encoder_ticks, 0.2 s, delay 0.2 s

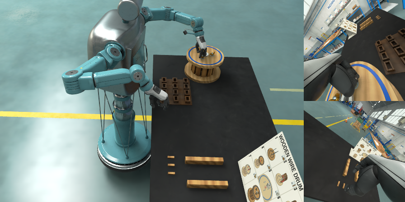R joints 61 108 -43 130 -91 62 -148, 363 -416 1164, 0 1 -100, 100 -1 0, 26, tips 16 18 124, 15 75 125, 6 43 74. L joints 49 64 -43 110 80 -64 -10, 470 275 1025, 0 0 -100, -70 72 0, 0, tips 21 -44 80, 17 -50 125, 6 -43 74. Torso joints 369. Base. Camera 582 -1382 2157, -18 70 -69, 96 28 2
2747,3274,1556,3529,1010,2754,359,26,16,18,124,15,75,125,6,43,74,2611,2773,1559,3297,2960,1320,1933,0,21,-44,80,17,-50,125,6,-43,74,369,0,0,2048

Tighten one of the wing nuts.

2747,3273,1557,3529,1009,2754,359,25,15,18,124,15,75,125,6,43,74,2598,2803,1578,3248,3018,1327,1852,0,22,-44,80,17,-48,124,6,-43,74,369,0,0,2048
